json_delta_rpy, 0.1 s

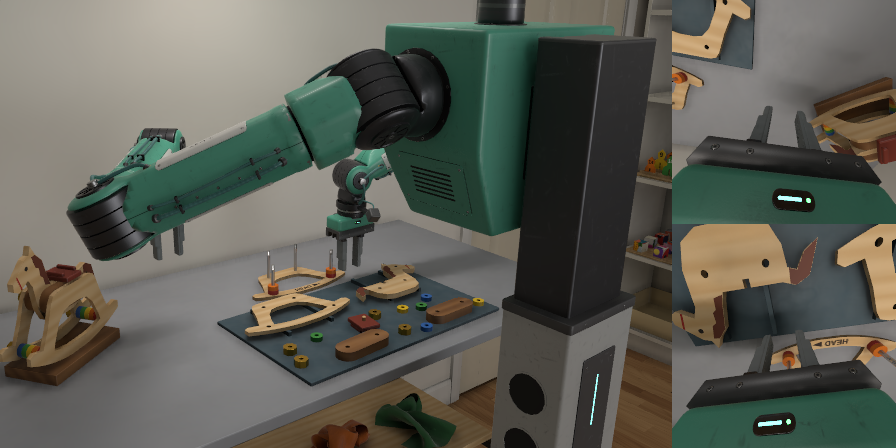R 516 -103 64, 1 0 -100, -3 100 0, 34. L 560 334 176, 0 -1 -100, 0 100 -1, 34. Base. Camera -683 951 673, 73 -61 -31, -64 -77 2

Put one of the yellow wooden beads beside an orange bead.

{"right": {"position": {"x": -21.4, "y": 0.7, "z": -0.5}, "rotation": {"roll": -0.1, "pitch": -0.1, "yaw": 1.9}}}
